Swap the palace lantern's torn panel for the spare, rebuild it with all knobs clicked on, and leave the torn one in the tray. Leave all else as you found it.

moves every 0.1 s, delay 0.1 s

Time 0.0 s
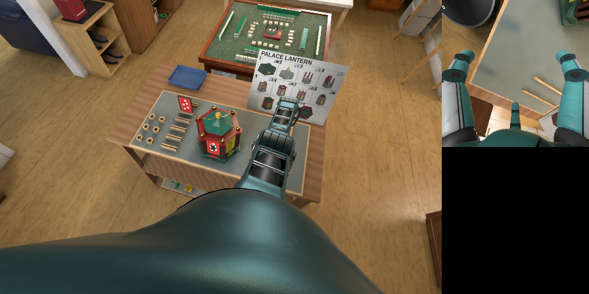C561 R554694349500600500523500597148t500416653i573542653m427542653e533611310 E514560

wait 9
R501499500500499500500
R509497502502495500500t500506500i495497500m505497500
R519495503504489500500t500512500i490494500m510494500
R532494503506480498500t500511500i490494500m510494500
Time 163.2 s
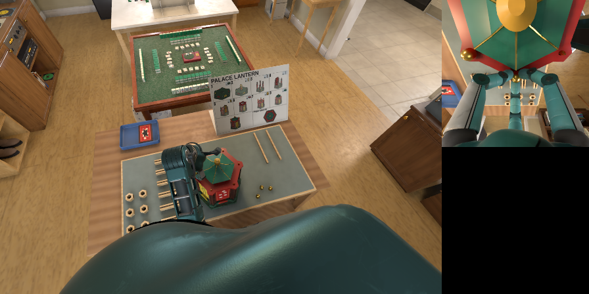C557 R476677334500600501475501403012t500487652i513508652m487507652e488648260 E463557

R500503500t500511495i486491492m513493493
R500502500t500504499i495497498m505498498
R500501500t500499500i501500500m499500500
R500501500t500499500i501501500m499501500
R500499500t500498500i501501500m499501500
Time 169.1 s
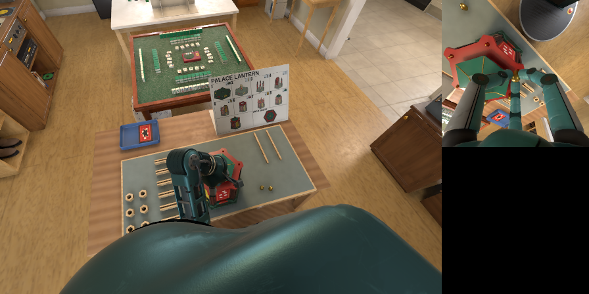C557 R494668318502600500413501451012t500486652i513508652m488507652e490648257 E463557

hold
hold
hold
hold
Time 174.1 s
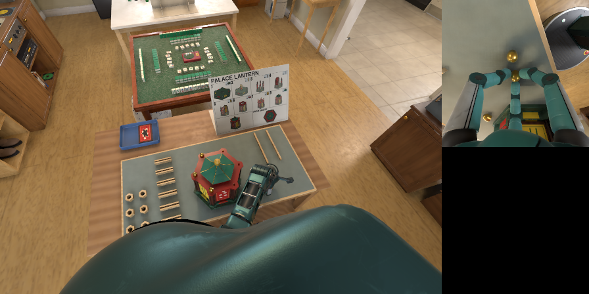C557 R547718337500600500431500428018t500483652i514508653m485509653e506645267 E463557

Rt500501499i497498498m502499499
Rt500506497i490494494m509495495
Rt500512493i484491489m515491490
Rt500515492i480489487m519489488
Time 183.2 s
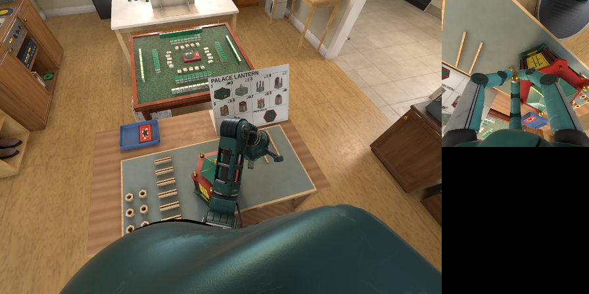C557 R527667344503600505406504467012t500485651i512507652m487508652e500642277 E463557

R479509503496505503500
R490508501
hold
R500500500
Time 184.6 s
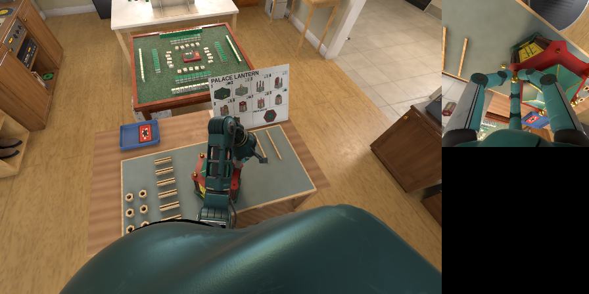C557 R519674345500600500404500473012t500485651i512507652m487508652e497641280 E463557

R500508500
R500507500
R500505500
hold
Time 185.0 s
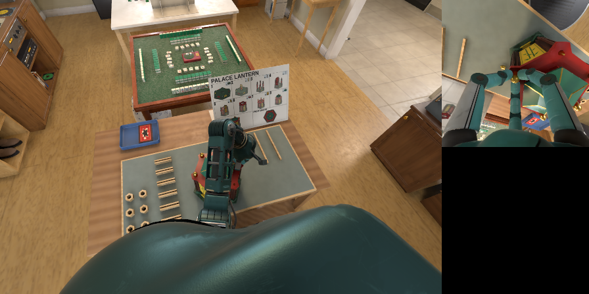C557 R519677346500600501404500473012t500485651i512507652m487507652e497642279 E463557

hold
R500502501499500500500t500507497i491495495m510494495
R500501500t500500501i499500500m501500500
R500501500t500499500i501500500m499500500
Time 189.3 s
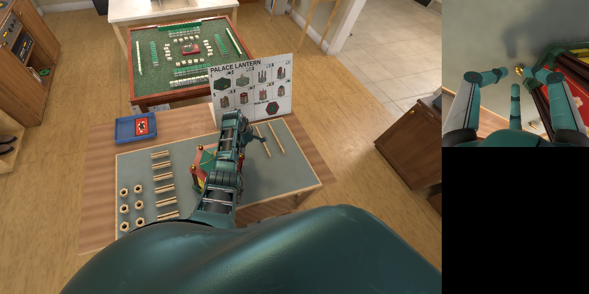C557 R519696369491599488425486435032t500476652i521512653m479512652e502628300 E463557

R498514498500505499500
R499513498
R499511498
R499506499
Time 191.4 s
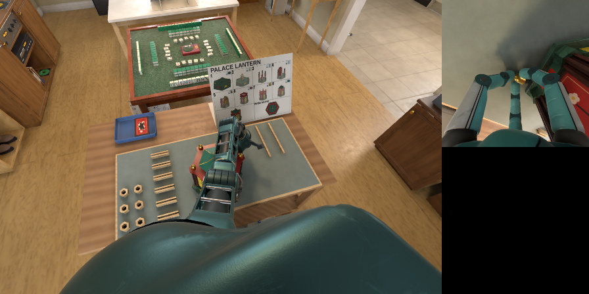C557 R518703368492599489421487440013t500490652i515509652m486508652e501627300 E463557

R508500505
R508500505
R507499505
R507500504m504497498
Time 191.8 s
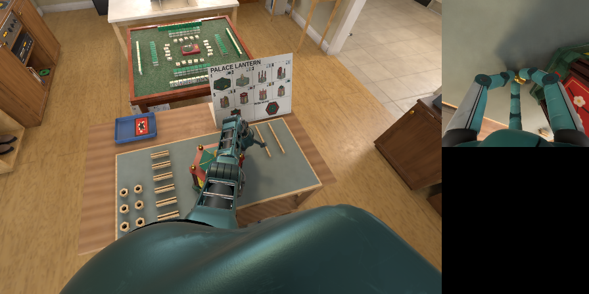C557 R521703370492599489421487440013t500490651i515508652m485508652e502624303 E463557

R507500504
R506499503i497498499m503498499
R504499502t500501500i499499500m501499500
Rt500499500i501500500m499500500
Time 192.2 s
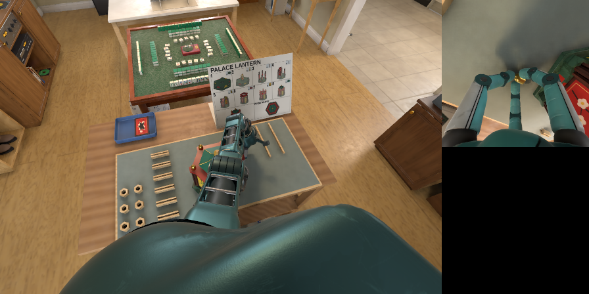C557 R524703372492599489421487440013t500490651i515509652m485508652e504620306 E463557

Rt500498500m499501500
Rt500497500i502501500m498501500
Rt500497500i502501500m498501500
Rt500492500i505503500m495503500
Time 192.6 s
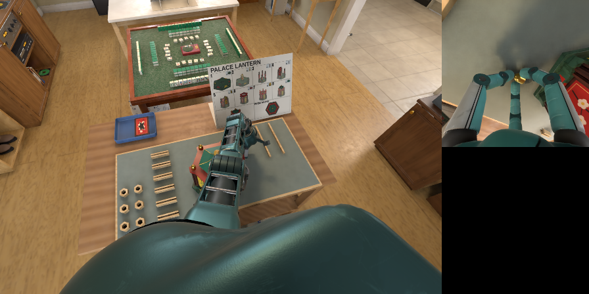C557 R524703372492599489421487440017t500488652i516509653m484509653e504620307 E463557

Rt500488501i507504500m493504500
Ri505503500m495503500
Ri502501500m498501500
hold
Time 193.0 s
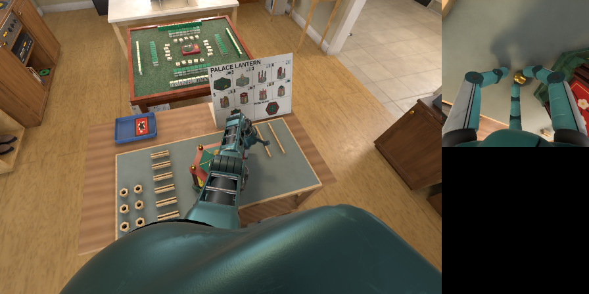C557 R524703372492599489421487440034t500476653i522513653m478513653e504620307 E463557

Rt500499500
hold
R500495501
R500490501
R500489500501501499500
R499489499502502498500
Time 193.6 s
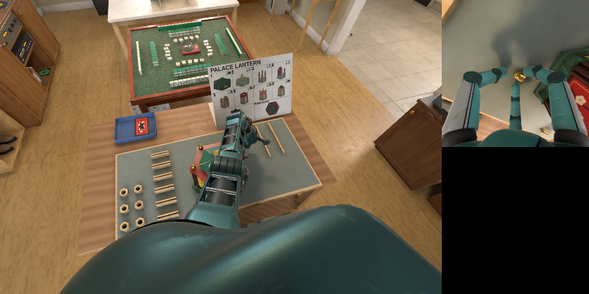C557 R524701372492599489421487440034t500475653i522513653m478513653e504621306 E463557

R499488498504505497500
R499488497506508495500
R500490497506507495500
R500493498505505496500
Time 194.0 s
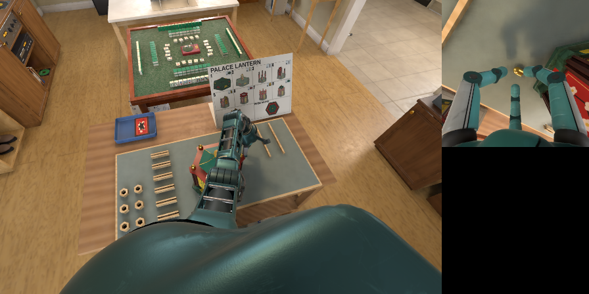C557 R524696372496600496416495446034t500475653i522513653m478513653e502627300 E463557

R500496499502503498500
hold
hold
R500500500500500500500
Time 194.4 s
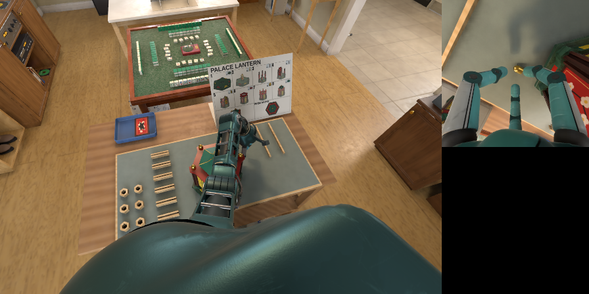C557 R524693371500600500413500450034t500475653i522513653m478513653e501630297 E463557

hold
hold
R500500500
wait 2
R499507500499503501500
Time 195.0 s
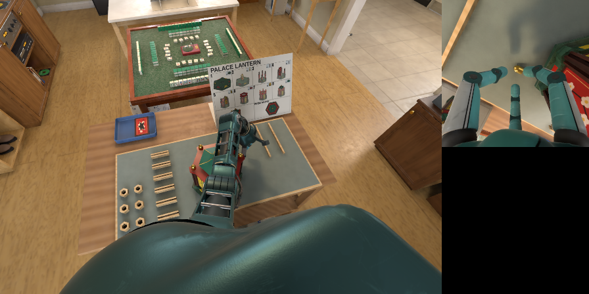C557 R524694371500600500413500450034t500475653i522513653m478513653e501630297 E463557

R498513500498506502500
R498517500497506503500
R499517500498505502500
R500515500
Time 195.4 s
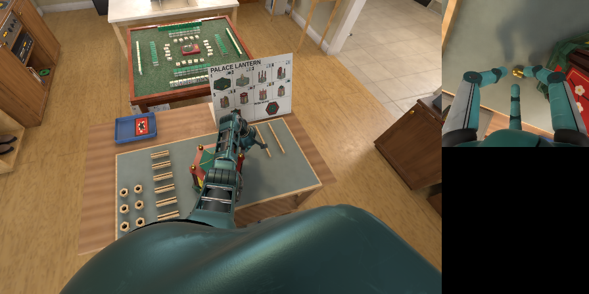C557 R524699371496600497410496457034t500475653i522513653m478513653e501627301 E463557

R499512500
R499506500
hold
hold
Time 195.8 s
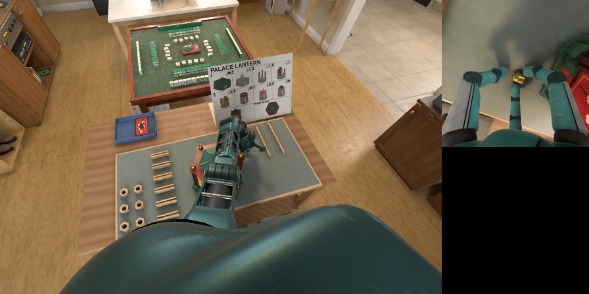C557 R523703371496600497409496458034t500475652i522513653m478513653e501624303 E463557

Rt500503500i497498500m503498500
Rt500505500i495497500m505497500
Rt500505500
Rt500505500i495497500m505497500
Rt500505500i495497500m505497500
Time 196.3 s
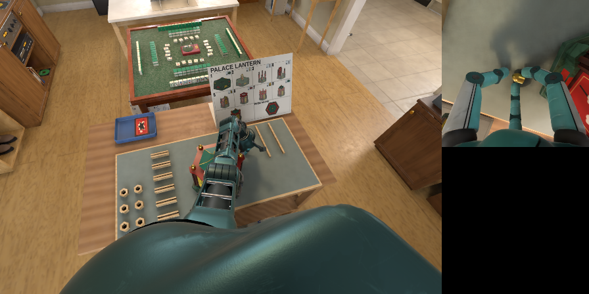C557 R523703371497600497409496458026t500479653i518511653m482510653e501624303 E463557

Rt500505500i495497500m505497500
Rt500506500i499499500m501500500
Rt500506500m500500499
Rt500506500i500500499
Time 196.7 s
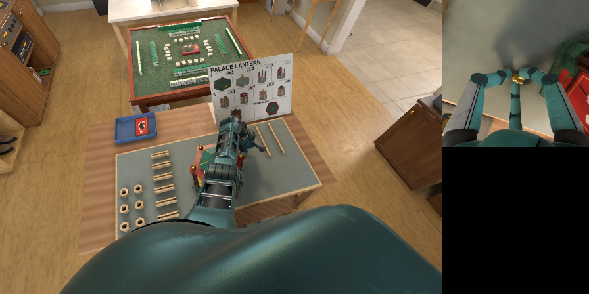C557 R523703371496600497409496458017t500484653i515509653m485509653e501624303 E463557

Rt500502499i495497498m505497498
Rt500504497i491495496m510495496
Rt500506496i487493494m514492494
Rt500508496i487493494
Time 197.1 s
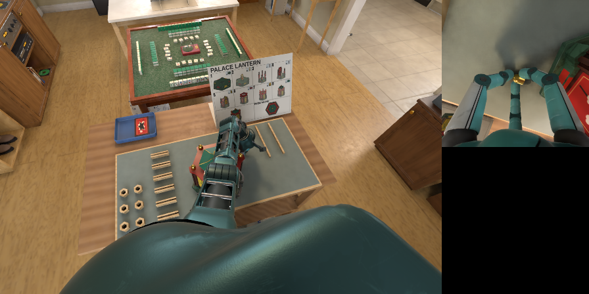C557 R523703371496600497409496458015t500487653i514508653m485509653e501624303 E463557

Ri488494494
Ri488494494
Rt500506497i488494494
Ri488494494
Ri488494494
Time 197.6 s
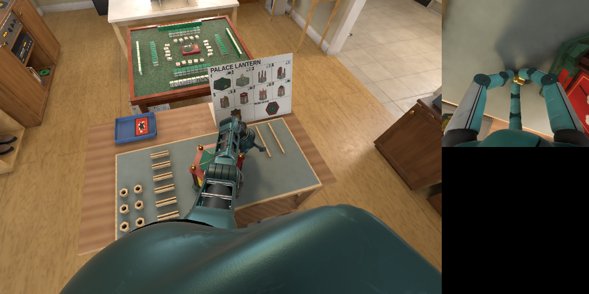C557 R523703371496600497409495458013t500488652i514508653m485508653e501624303 E463557

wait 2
Ri488494494
Ri488495494m513494493
Ri488495494m513494493
Ri488495494m513494493
Ri487495494m513494494
Ri487495494m513494494
Ri487495494m513494494
Ri487495494m513494494
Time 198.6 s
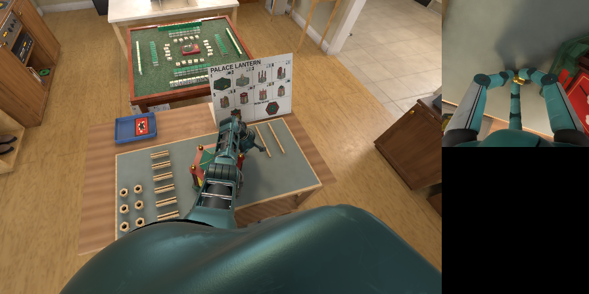C557 R523703371496600497409496458013t500488652i514508653m485508653e501624303 E463557

Ri487495494m513494494
Ri487495494m513494493
Ri487496494m514494493
Ri487496494m514494493
Ri487496494m513494494
Ri487496494m514494494
Ri487496494m514494494
Ri487496494m514494493
R501496500i487496494m514494493
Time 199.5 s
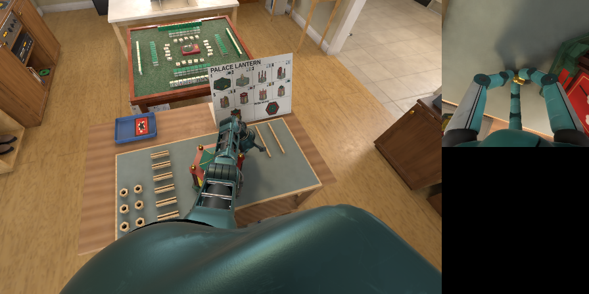C557 R523703371496600497409496458013t500488652i514508653m486508653e501624303 E463557

R502487502i487496494m514494493
R503481503500502501500i487496494m514494493
R504480501500507502500i487496494m514494493
R506481500501514504500i487496494m514494493
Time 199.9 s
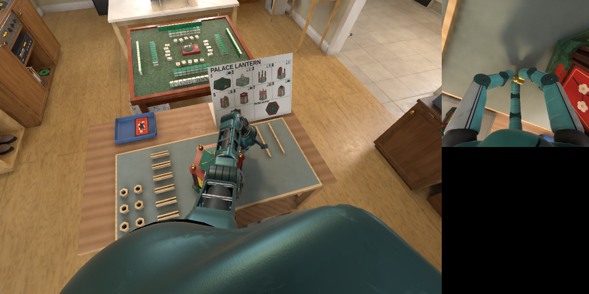C557 R524698372495600497408495460013t500488652i514508653m486508653e502625302 E463557

R509482499502523506500i487496494m514494493
R511484498502530507500i487496494m514494493
R512487497502533508500i487496494m514494493
R512488497501534509500i487496494m514494493
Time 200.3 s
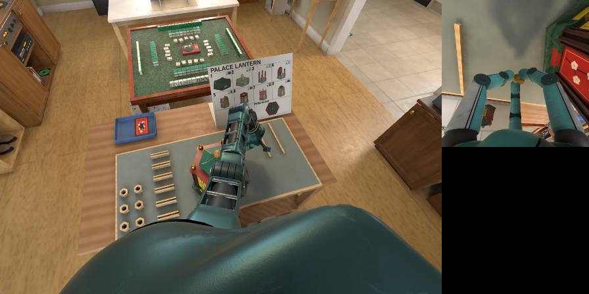C557 R528690371486599504401487496013t500488652i514508653m486508653e505623304 E463557

R511490497500535510500i487497494m514494493
R510491497500535510500t500505497i487497494m514494493
R510493496500534510500i487497494m514494493
R510494496500533511500i487497494m514494493
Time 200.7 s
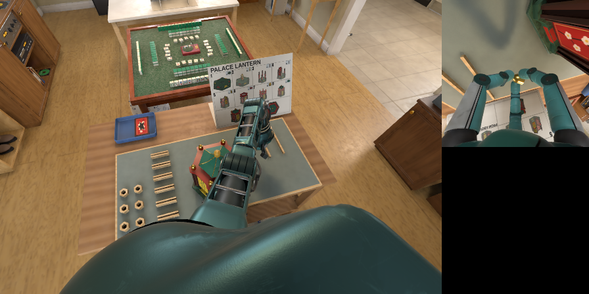C557 R532686370477596516416472546013t500488652i514508653m486508653e511618307 E463557

R509495496499533512500i487497494m514494493
R509496496499533513500i486497494m514494493
R508497495498533513500i486497494m514494493
R508498496498533514500i486497494m515494493
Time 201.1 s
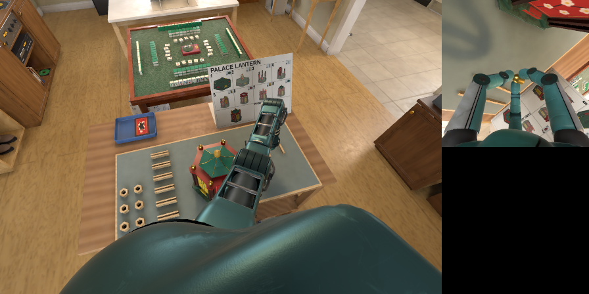C557 R536684369471591528455461580013t500488652i514508653m486508653e519615307 E463557

R507499496498533515500i486497494m515494493
R507500495498532515500t500505498i486497494m515494493
R507500495498532516500i486497494m515494492
R506501495498531517500i486497494m515494492
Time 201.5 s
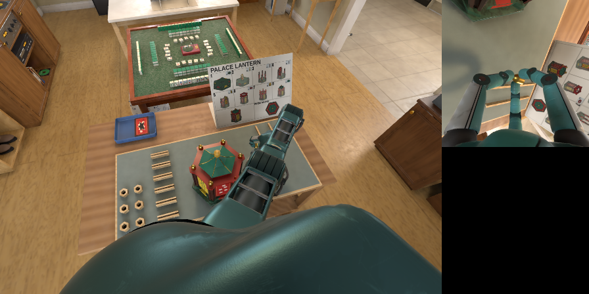C557 R539684368469586541508460591013t500488652i514508653m486508653e527613304 E463557

R505502495498531517500i486497494m515494493
R505503495498531518500i486497494m515495493
R505503495498530519500i486497494m515495493
R505503495498530519500i486497494m515495493
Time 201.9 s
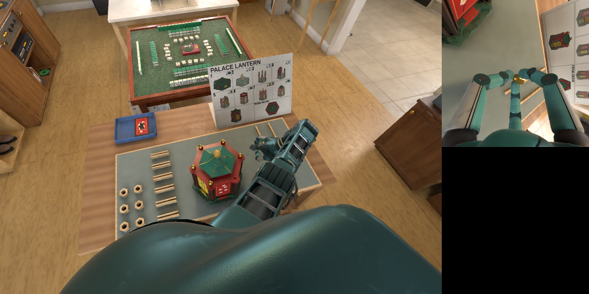C557 R542685366469579553558472576013t500488652i514508653m486508653e532617298 E463557

R504504495498530519500i486497494m515495493
R503505496499529520500i486497494m515495493
R503504496500528521500i486497494m515495492
R503504496500528522500i486497494m515495492
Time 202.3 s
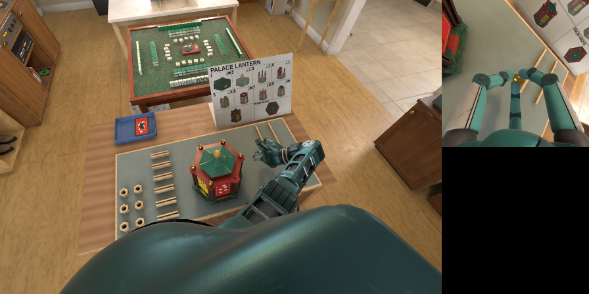C557 R544686365473572564590496542013t500488652i514508653m486508653e533624289 E463557

R503505496500528523500i486497494m515495492
R502506496500528523500t500504498i486497494m515495493
R501506496500527523500i486497494m515495493
R501506496501527523500i486497494m515495493
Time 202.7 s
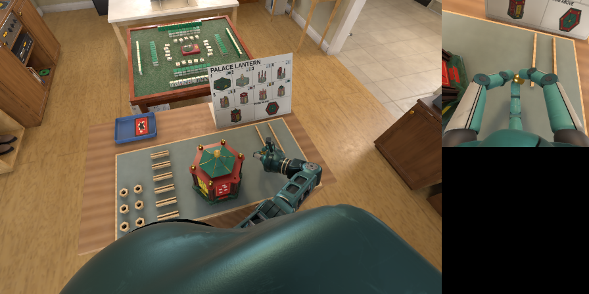C557 R545688363479564573595530501013t500488652i514508653m486508653e530632279 E463557

R501506496502527524500i486497494m515495493
R501506496502526524500i486497494m515495493
R501506497502525524500i486497494m515495493
R500506497503525525500i486497494m515495493
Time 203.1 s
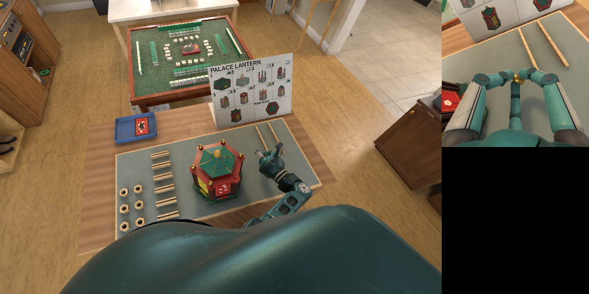C557 R546691362488557581572562468013t500488652i514508653m486508653e523640270 E463557

R499506497504525525500i486497494m515495493
R499506498504525525500i486497494m515495493
R499506498505524525500i486497494m515495493
R499506498505522522500i486497493m515495492
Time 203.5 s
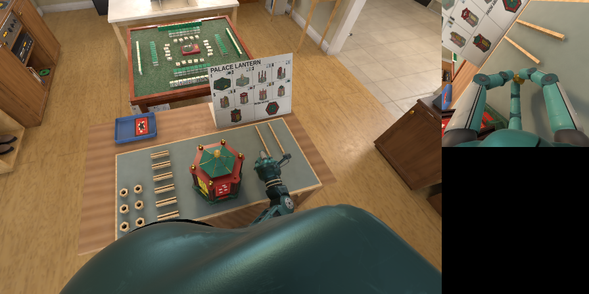C557 R546693361498550586527584452013t500488652i514508653m486508653e513645263 E463557

R499508499503517517500i486497493m515495492
R499507500502510511500i486497493m515495492
R500503500501505505500i486497494m515495493
Ri486497494m515495493
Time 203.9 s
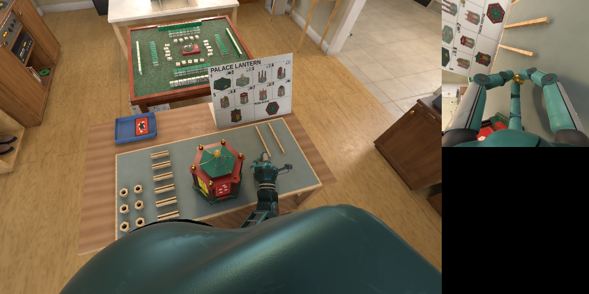C557 R546696361506547588497588453013t500488652i514508652m486508652e508647260 E463557

R500500500i486497494m515495493
R500500500501500499500i486497494m515495493
Ri486497494m515495493
Ri486497494m515495493
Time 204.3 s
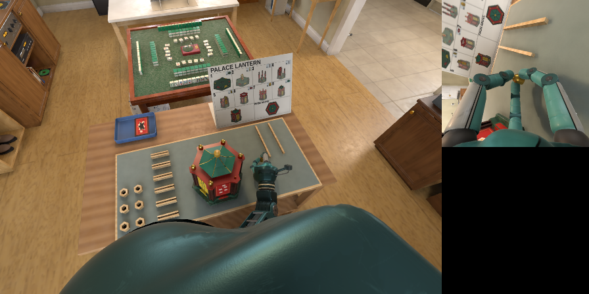C557 R546696361507546588497589454013t500488652i514508652m486508652e508647260 E463557

Ri486497494m515495493
Ri486497494m515495493
Ri486497494m515495493
Ri486497494m515495493
R500501500i486497494m515495493
R500504500i486497494m515495493
R500507500i486497494m515495493
R500509500i486497494m515495493
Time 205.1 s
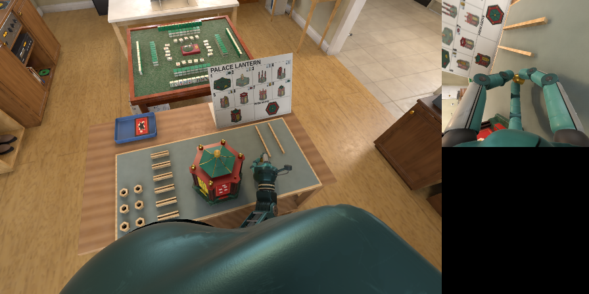C557 R546697361507546588497589454013t500488652i514508652m486508652e508646261 E463557

R500509500i486497494m515495493
R499508500i486497494m515495493
R500506500t500502499i491498497m510497496
Rt500501500i498500500m502499500
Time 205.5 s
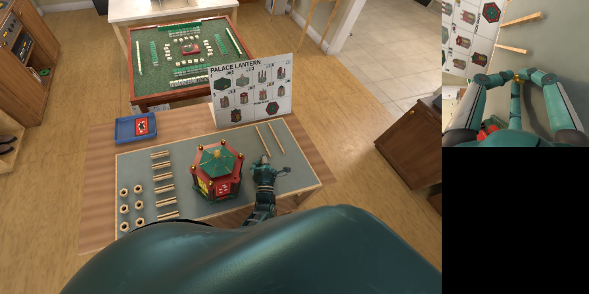C557 R546701361507546588497589454013t500488652i514508652m486508652e511645264 E463557

Rt500499500i501500500m499500500
Rt500498500i501501500m499501500
Rt500498500i502501499m499501499
Rt500497500i502501499m498501499
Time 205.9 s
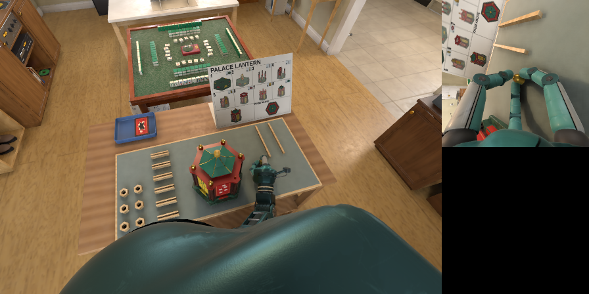C557 R546701361507546588497589454017t500487652i515509653m484509653e511645265 E463557

Rt500491500i506504499m494504499
Rt500490500i506504500m493504500
Ri504503500m495503500
Rm499501500
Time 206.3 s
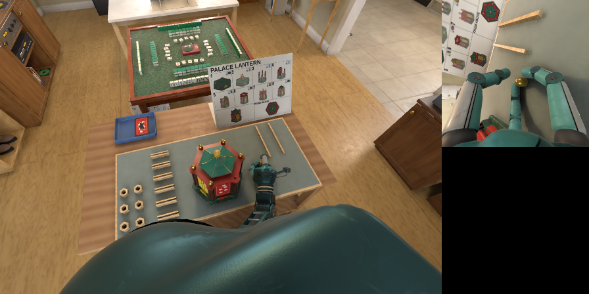C557 R546701361507546588497589454029t500479652i520512652m479512652e511645265 E463557

hold
Rt500499500
R499499498
R499495494
R499491490
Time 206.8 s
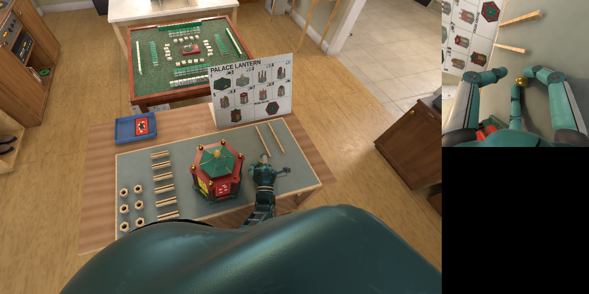C557 R546701360507546588497589454034t500475652i522513652m478513652e511645264 E463557

R499488488
R499487487
R499487488
R499488490499497496500t500503500i498499500m503498500
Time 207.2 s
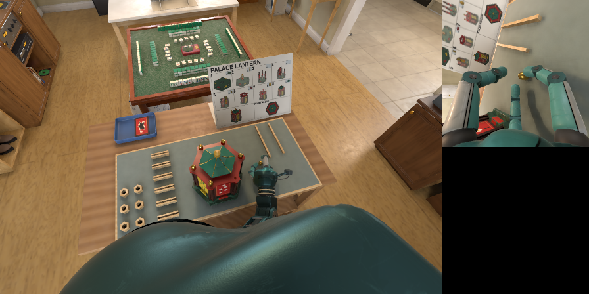C557 R546696356507547588497589454034t500475652i522513652m478513652e505648256 E463557

R500490495498492489500t500503499i496498498m504498498
R501493499498487481500t500500501i499500500m501500500
R501494501498482475500t500501500i499499500m501499500
R501495501497480472500t500504499i496497499m505497499
